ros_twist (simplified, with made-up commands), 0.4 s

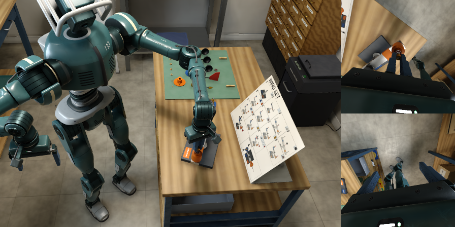R 256 -386 301, 0 -1 -100, -62 -78 0, 110. L 574 91 204, 2 -1 -100, -44 -90 0, 12. Base. Camera 931 -548 1182, -42 53 -74, 76 65 4

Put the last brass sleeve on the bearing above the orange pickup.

right_twist: {linear: {x: 0.000, y: 0.000, z: 0.000}, angular: {x: 0.00, y: 0.00, z: 0.00}}
right_gripper: {position: 0.110}
left_twist: {linear: {x: 0.000, y: 0.000, z: -0.018}, angular: {x: 0.00, y: 0.01, z: 0.00}}
left_gripper: {position: 0.024}
cmd_vel: {linear: {x: 0.000, y: 0.000}, angular: {z: 0.000}}
